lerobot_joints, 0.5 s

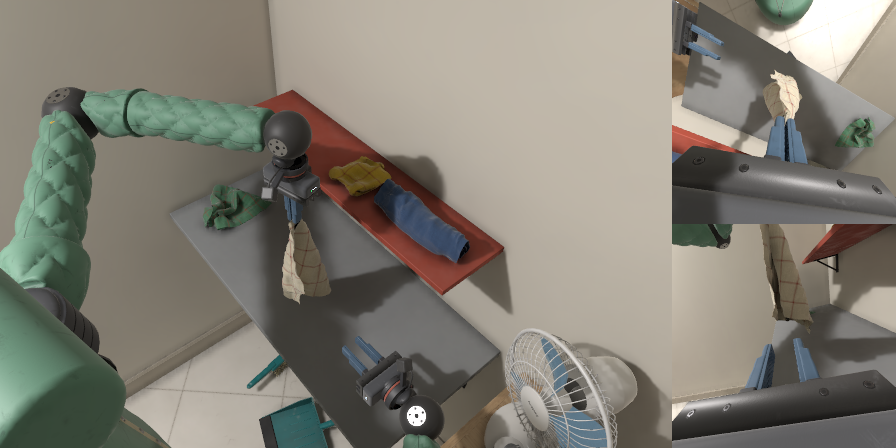R joints 24 28 -48 114 -75 42 -63, 577 132 154, -7 100 -4, 100 7 0, 28. L joints 100 72 -88 129 99 -97 76, 575 350 386, 0 0 -100, -31 95 0, 2. Torso joints 747. Base. Camera 208 -331 1164, 39 57 -72, 82 -57 0
{"right_j1.pos": 23.7, "right_j2.pos": 27.5, "right_j3.pos": -48.5, "right_j4.pos": 113.5, "right_j5.pos": -75.1, "right_j6.pos": 41.9, "right_j7.pos": -63.0, "right_grip.pos": 25, "left_j1.pos": 99.5, "left_j2.pos": 72.0, "left_j3.pos": -87.5, "left_j4.pos": 128.9, "left_j5.pos": 99.2, "left_j6.pos": -96.8, "left_j7.pos": 75.6, "left_grip.pos": 2, "t1.pos": 746.6, "forward.pos": 0.0, "left.pos": 0.0, "turn_left.pos": 0.0}

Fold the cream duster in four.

{"right_j1.pos": 27.1, "right_j2.pos": 23.6, "right_j3.pos": -53.9, "right_j4.pos": 113.2, "right_j5.pos": -83.6, "right_j6.pos": 38.3, "right_j7.pos": -55.4, "right_grip.pos": 25, "left_j1.pos": 99.6, "left_j2.pos": 72.0, "left_j3.pos": -87.5, "left_j4.pos": 129.0, "left_j5.pos": 99.2, "left_j6.pos": -96.9, "left_j7.pos": 75.8, "left_grip.pos": 2, "t1.pos": 746.6, "forward.pos": 0.0, "left.pos": 0.0, "turn_left.pos": 0.0}
